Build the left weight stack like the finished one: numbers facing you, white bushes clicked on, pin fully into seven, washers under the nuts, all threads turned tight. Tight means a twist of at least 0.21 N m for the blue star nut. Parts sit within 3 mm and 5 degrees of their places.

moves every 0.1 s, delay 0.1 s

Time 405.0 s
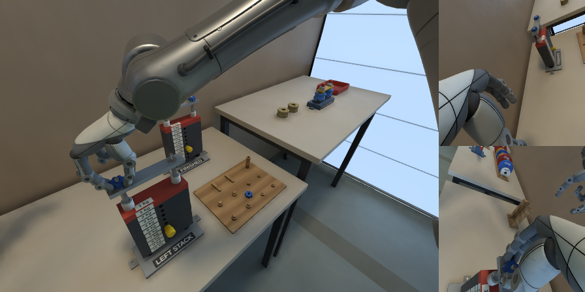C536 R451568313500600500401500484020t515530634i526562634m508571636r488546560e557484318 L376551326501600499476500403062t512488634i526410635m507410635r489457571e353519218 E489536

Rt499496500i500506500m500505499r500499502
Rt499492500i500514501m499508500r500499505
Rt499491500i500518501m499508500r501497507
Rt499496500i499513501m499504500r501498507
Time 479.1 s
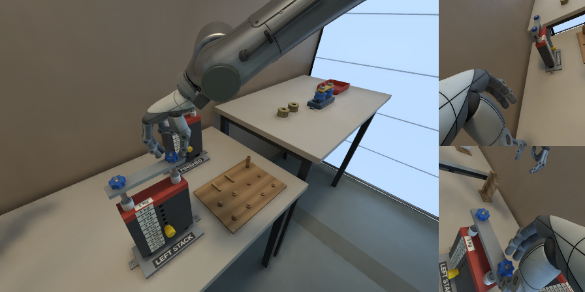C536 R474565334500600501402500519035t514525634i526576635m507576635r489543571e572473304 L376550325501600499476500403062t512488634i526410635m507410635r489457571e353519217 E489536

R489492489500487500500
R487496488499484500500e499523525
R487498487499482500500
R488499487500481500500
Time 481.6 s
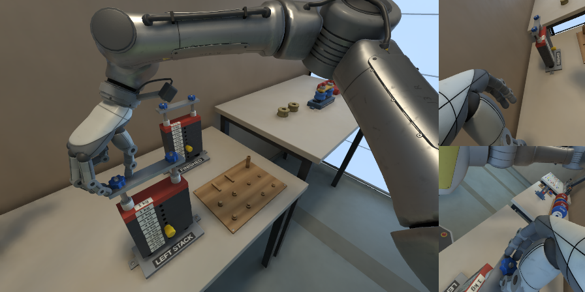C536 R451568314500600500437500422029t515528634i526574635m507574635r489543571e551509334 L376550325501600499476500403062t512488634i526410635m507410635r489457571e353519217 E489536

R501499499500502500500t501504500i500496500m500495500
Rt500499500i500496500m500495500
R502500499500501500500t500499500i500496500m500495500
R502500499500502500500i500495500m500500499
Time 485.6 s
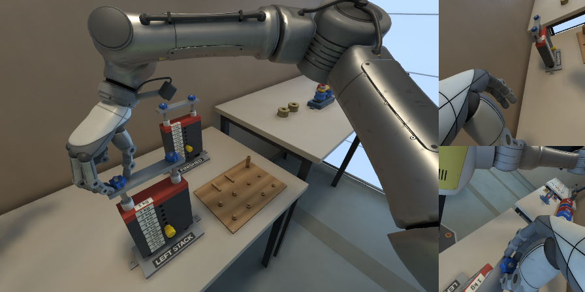C536 R451568314500600500442500419026t515529634i526572635m507571635r489543571e550511335 L376550325501600499476499403062t512488634i526410635m507410635r489457571e353519217 E489536

R501499499501501500500m500498500
R501500499501502501500i500496500m500500499
R502500499500504501500i500496500
R502499499500507500500t501509498i499497499m500495498
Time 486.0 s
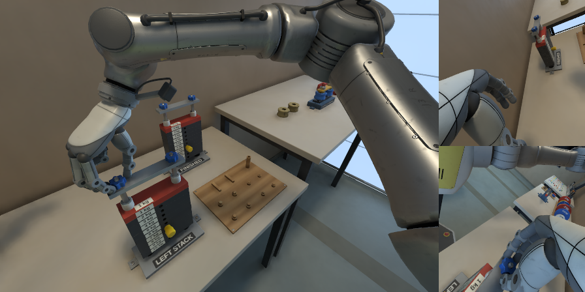C536 R451568314500600500439500421024t515528634i526567635m507570635r489543571e551510334 L376550325501600499476500403062t512488634i526410635m507410635r489457571e353519217 E489536

R502499500500512500500t502525493i498490497m500487496r500501498
R501499499500517500500t503532489i497486495m499484494r500500497
R501499499500521500500t504534486i497483494m499482492r500500497e511478489
R501499500500523500500t504538482i497482492m499480490r500500497
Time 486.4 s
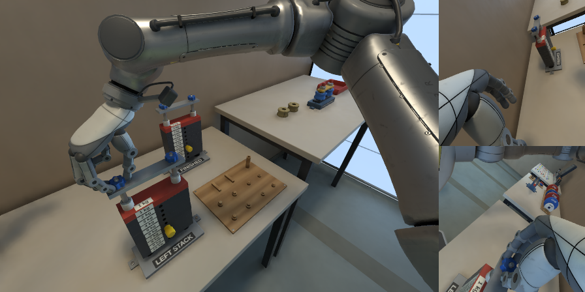C536 R451568314501600500425500433019t515532634i526566635m507568635r489543569e553507333 L376550325501600499476499403062t512488634i526410635m507410635r489457571e353519217 E489536

R501499500501525501500t505542479i496480491m499478488r500500497
R500499500501527501500t506546475i496479490m498475487r500500497e504461474
R500499500501527500500t506546475r500501497
R500498502500518500500t506545475i496481491m497474486r500501497
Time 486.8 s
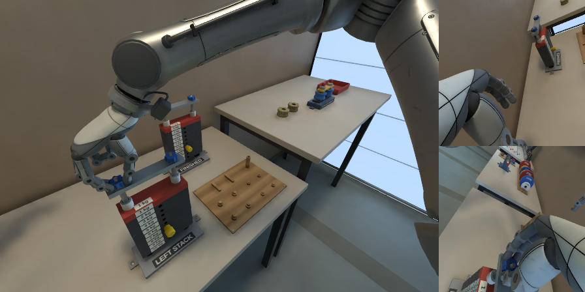C536 R451568314501600500405501468016t516533633i527563634m503568635r489544564e556489322 L376550326500600499476500403062t512488634i526410635m507410635r489457571e352519218 E489536

Rt506544476i495482492r500501497
Rt506544476
Rt505545476r500501498
Rt504535484i495486494m499480490r500501499
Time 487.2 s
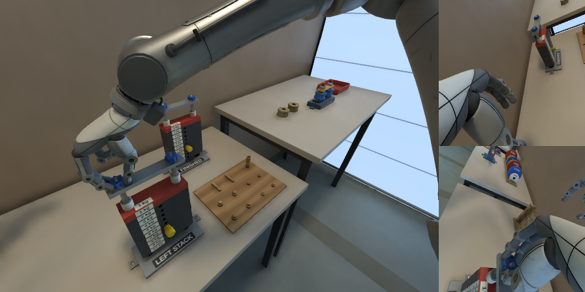C536 R451568314501600500404500473017t516533633i528564634m507568635r489545561e557486320 L376550326501600499476499403062t512488634i526410635m507410635r489457571e353519218 E489536

Rt501513496i498495498m500493497r500500501
Rt500499500i499500500m500499500
Ri500501500m501500500
Rt500500499m500500499
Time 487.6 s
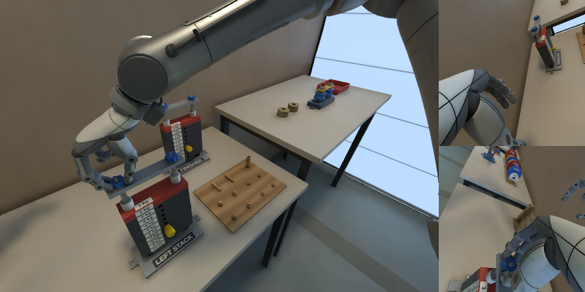C536 R451568314500600500404500474021t515531634i528566634m507570635r489545562e557486319 L376550326501600499476500403062t512488634i526410635m507410635r489457571e353519218 E489536

Rt500500499i500500499m500501500
Rt500499500i500502500m499503500
Rt499495500i499507500m500507500r500499503
Rt498491501i499512501m500509500r500499505
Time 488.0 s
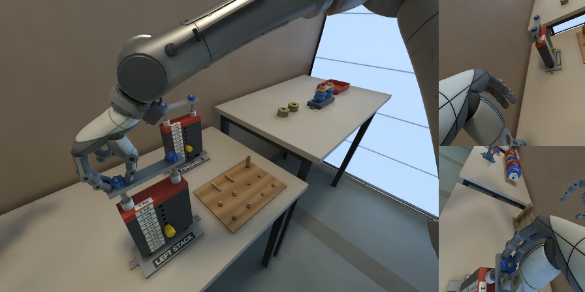C536 R451568314500600500403500474025t515529633i529568634m506572635r489545562e557486319 L376550325501600499476499403062t512488634i526410635m507410635r489457571e353519217 E489536

Rt499494501i498510501m500506500r500499506
Rm500502500r500499505
Ri498501500r500500504
hold
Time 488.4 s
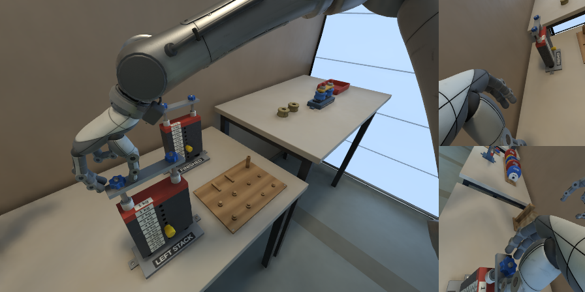C536 R451568314501600500403500474041t514522634i526579635m506579635r489543570e557486319 L376550325501600499476499403062t512488634i526410635m507410635r489457571e353519217 E489536

hold
R501498499
R501492499
R502486499e503497498
R509483501500502500500
